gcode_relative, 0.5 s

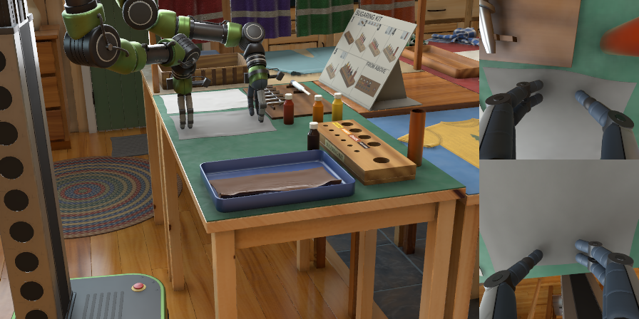R 338 153 820, 0 -2 -100, 11 -99 2, 50, tips 0 -34 146, 12 33 147, -12 33 147. L 567 172 821, 0 3 -100, 11 -99 -3, 49, tips 0 34 146, 12 -32 147, -12 -32 147. Base. Camera 304 -1665 1389, 10 93 -36, 99 -12 -3

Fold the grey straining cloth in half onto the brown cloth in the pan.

T1 G91 G1 X-0.3 Y0.1 Z-7.2 A0.0 B0.0 C0.0 S50.6
T2 G91 G1 X-0.3 Y-0.1 Z-7.5 A0.0 B0.0 C0.0 S49.0
